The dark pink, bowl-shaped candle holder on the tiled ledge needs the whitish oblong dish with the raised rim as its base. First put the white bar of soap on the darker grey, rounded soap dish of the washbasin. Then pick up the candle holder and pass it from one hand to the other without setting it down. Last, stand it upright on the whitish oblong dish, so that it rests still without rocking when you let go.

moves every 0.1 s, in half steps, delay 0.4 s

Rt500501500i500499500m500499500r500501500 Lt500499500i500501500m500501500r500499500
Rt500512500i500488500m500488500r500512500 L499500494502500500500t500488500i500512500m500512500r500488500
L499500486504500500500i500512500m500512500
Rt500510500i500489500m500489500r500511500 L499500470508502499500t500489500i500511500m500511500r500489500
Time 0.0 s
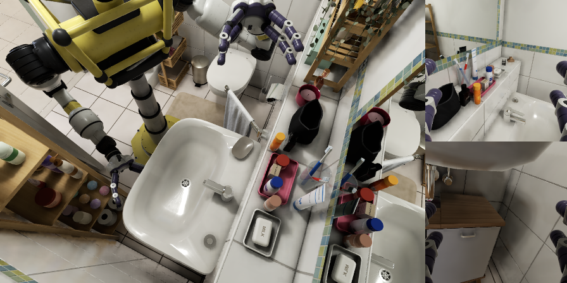C565 R404810323565507424428473436202t529383735i529616735m471616735r471384735e270765464 L540632391506507400400497494201t529617735i529383734m471383734r471617734e576731510

Rt500506499i500490499m500490499r500510499 L498500452512504499500t500494500i500511500m500511500r500489500
Rt500505500i500489500m500489500r500511500 L498500430518504500500t500495500i500511500m500511500r500489500
Rt500506500i500489500m500489500r500511500 L497498414522504500500t500495500i500511500m500511500r500489500e517428420
Rt500507500i500489500m500489500r500511500 L494498406524504498500t500493500i500511500m500511500r500489500e513422411
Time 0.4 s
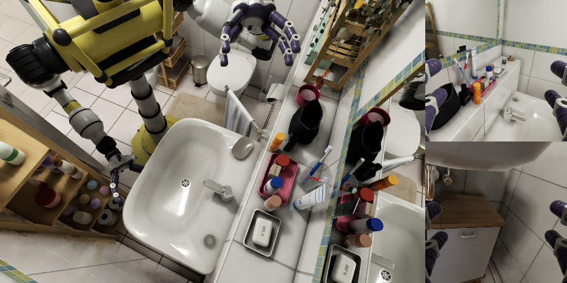C565 R404810323565507424428473436185t529395735i529605735m471605735r471395735e270765464 L540632389506509401400497494185t529606735i529395735m471395735r471605735e576730509

Rt500508500i500489500m500489500r500511500 L494498400524504498500t500492500i500511500m500511500r500489500e504424407
Rt500508500i500489500m500489500r500511500 L494498400522504498500t500492500i500511500m500511500r500489500e499430414
Rt500509500i500489500m500489500r500511500 L493496398520504498500t500492500i500511500m500511500r500489500e491434412
Rt500509500i500489500m500489500r500511500 L493498396518502496500t500492500i500512500m500512500r500489500e485438413
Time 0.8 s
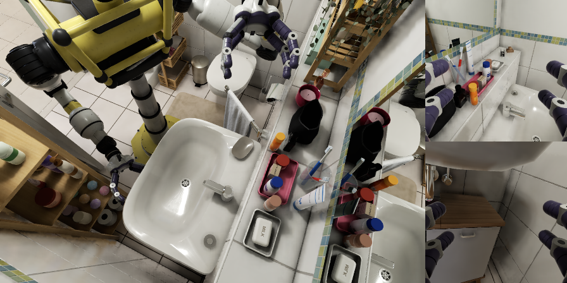C565 R404810323565507424428473436165t529402735i529593735m471593735r471407735e270765464 L539633374503522403400498497166t529599735i529407735m471407735r471593735e580718498

Rt500509500i500489500m500489500r500511500 L493498398516502497500t500491500i500512500m500512500r500488500e481440421
Rt500509500i500488500m500488500r500512500 L493500398514500497500t500491500i500512500m500512500r500488500e478448426
Rt500509500i500495500m500495500r500505500 L493500398514500499500t500490500i500512500m500512500r500488500e474452428
Rt500510500i500495500m500495500r500505500 L493506398512500499500t500490500i500512500m500512500r500488500e470454430
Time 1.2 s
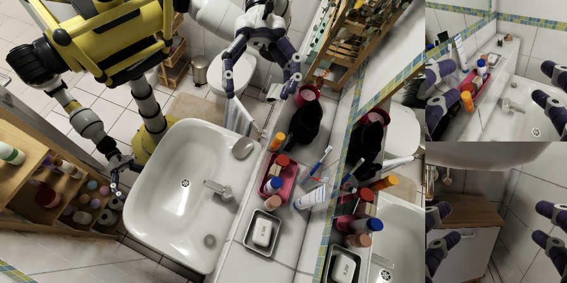C565 R404810323565507424428473436137t529414735i529577735m471577735r471423735e270765465 L538633350500540408400500500139t529587735i529422735m471422735r471578735e579700475

Rt500510500i500497500m500497500r500503500 L495506398512500497500t500490500i500505500m500505500r500495500e468458434
Rt500509500 L496510400510500497500t500491500i500505500m500505500r500495500e465466437
Rt500502500i500492500m500492500r500508500 L498512400510500497500t500489500i500503500m500503500r500497500e463466439
Rt500511499i500479498m500479498r500521498 L499518398508500499500t500500499i500501500m500501500r500499500e461468441
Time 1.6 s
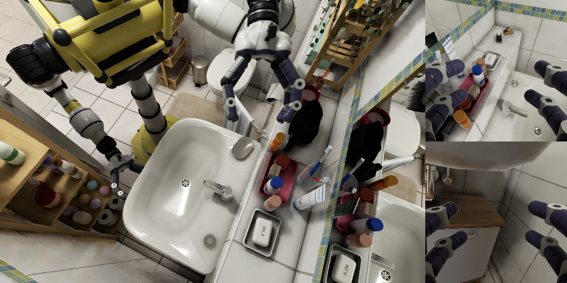C565 R404810323565507424428473436117t529426735i529568735m471568735r471432735e270765465 L536634329499551414400501502112t529575735i529437735m471437735r471564735e574688459

Rt500505499i500493499m500493499r500507499 L502522400508498499500t500493499i500514498m500514498r500486498e461472447
Rt500501500i500506500m500506500r500494500 L504526399508498499500t500495500i500501500m500501500r500499500e457472445
L504530401508498499500t500495500e455474448
L506536401506498499500t500496500i500500501m500500501r500499500e456478452
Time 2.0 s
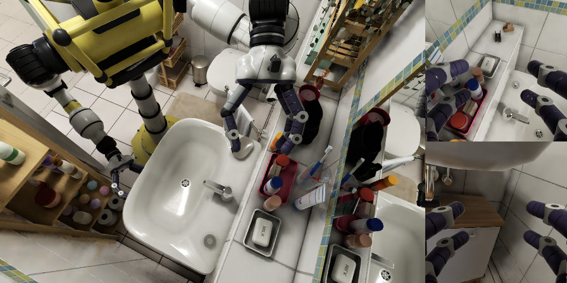C565 R404811323565507424428473436099t529434735i529559734m471559734r471441734e270765465 L536637309498559419400502504096t529563735i529441735m471441735r471559735e566679446

L510542403506498499500t500499500i500497500m500497500r500502500e456478456
L512544409506498499500t500499500e452480454
L515550412506496499500
L513546421504496500500r500502500
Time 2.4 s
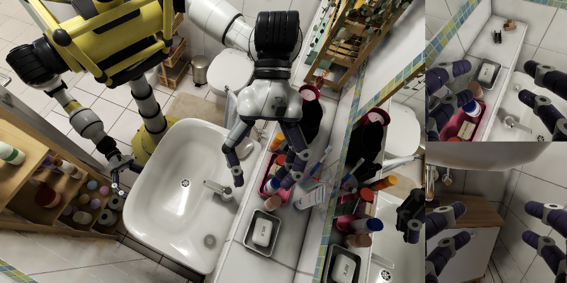C565 R404810323565507424428473436102t529436735i529563734m471563734r471437734e270765465 L536643291498565424400501504090t529559734i529444735m471444735r471556735e559673437

L513542435504496498500
L510530453
L507522469500496498500
L507512485
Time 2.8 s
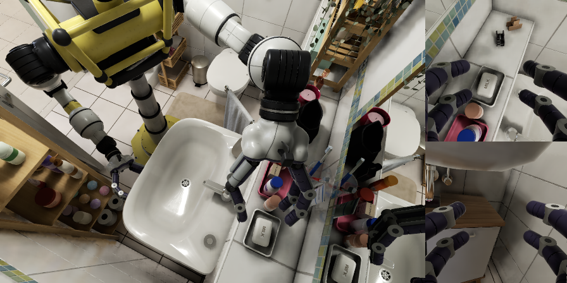C565 R404810323565507424428473436103t529435735i529564734m471564734r471436734e270765464 L539652272497571429400500504090t529558734i529442735m471442735r471557734e548666426

hold
hold
L500500500498500500500
hold
